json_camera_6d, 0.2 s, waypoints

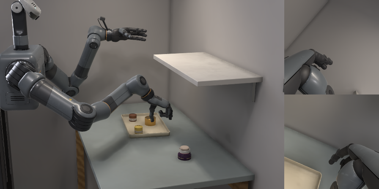R 92 114 1962, 5 91 42, 100 -6 2, 46, tips 17 3 124, 27 88 125, 6 44 75, -13 40 67. L -23 -301 2104, 82 27 -51, -57 27 -78, 96, tips 17 13 122, 29 -106 124, 6 -107 125, -18 -107 121. Camera 754, 0 -96 -28
{"right": {"position": [0.092, 0.114, 1.962], "rotation": [-0.041, -0.418, 0.907, 0.998, -0.064, 0.016], "gripper": 0.046, "thumb": [0.017, 0.003, 0.124], "index": [0.027, 0.088, 0.125], "middle": [0.006, 0.044, 0.075], "ring": [-0.013, 0.040, 0.067]}, "left": {"position": [-0.023, -0.301, 2.104], "rotation": [0.069, -0.924, -0.376, -0.568, 0.273, -0.776], "gripper": 0.096, "thumb": [0.017, 0.013, 0.122], "index": [0.029, -0.106, 0.124], "middle": [0.006, -0.107, 0.125], "ring": [-0.018, -0.107, 0.121]}}

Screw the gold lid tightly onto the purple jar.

{"right": {"position": [0.080, 0.098, 1.998], "rotation": [-0.195, -0.383, 0.903, 0.981, -0.096, 0.171], "gripper": 0.046, "thumb": [0.017, 0.004, 0.124], "index": [0.027, 0.089, 0.125], "middle": [0.006, 0.044, 0.074], "ring": [-0.013, 0.040, 0.066]}, "left": {"position": [-0.022, -0.302, 2.104], "rotation": [0.069, -0.924, -0.375, -0.568, 0.273, -0.776], "gripper": 0.096, "thumb": [0.017, 0.013, 0.122], "index": [0.029, -0.106, 0.124], "middle": [0.006, -0.107, 0.125], "ring": [-0.018, -0.107, 0.121]}}
